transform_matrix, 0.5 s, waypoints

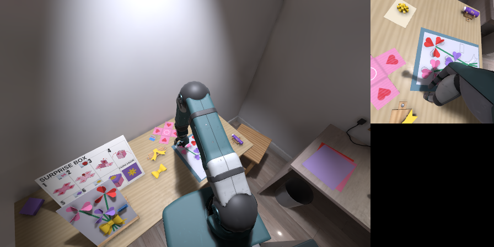R 548 55 71, 15 58 -80, -19 -77 -60, 4, tips 15 33 124, 15 61 126, 6 44 74. Base. Camera 13 152 962, 61 -17 -78, -28 -96 0
matrix: 0.970 -0.190 0.153 0.548 -0.244 -0.774 0.584 0.055 0.008 -0.604 -0.797 0.071; gripper: 0.004; thumb: 0.015 0.033 0.124; index: 0.015 0.061 0.126; middle: 0.006 0.044 0.074
base: 0.000 0.000 0.000

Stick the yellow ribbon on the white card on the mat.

matrix: 0.950 -0.247 0.191 0.511 -0.312 -0.759 0.572 0.149 0.004 -0.603 -0.798 0.073; index: 0.015 0.061 0.125; middle: 0.006 0.044 0.075
